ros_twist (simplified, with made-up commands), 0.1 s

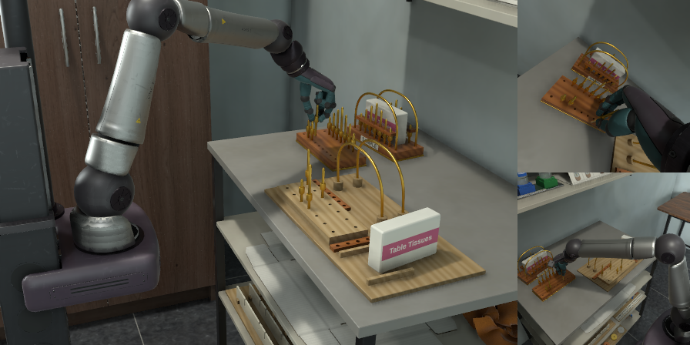R 609 224 118, -1 0 -100, 100 -2 -1, 4, tips 15 38 125, 24 55 125, 6 58 126, -10 42 56, -22 42 51. Base. Camera -50 -1225 668, 30 86 -41, 94 -33 0

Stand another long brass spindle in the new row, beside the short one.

twist: {linear: {x: 0.029, y: 0.071, z: -0.107}, angular: {x: 0.03, y: 0.02, z: -0.22}}
gripper: {position: 0.000}
thumb: {thumb_x: 0.000, thumb_y: 0.000, thumb_z: 0.000}
index: {index_x: 0.000, index_y: 0.000, index_z: 0.000}
middle: {middle_x: 0.000, middle_y: 0.000, middle_z: 0.000}
ring: {ring_x: 0.000, ring_y: 0.000, ring_z: 0.000}
little: {little_x: 0.000, little_y: 0.000, little_z: 0.000}
cmd_vel: {linear: {x: 0.000, y: 0.000}, angular: {z: 0.00}}
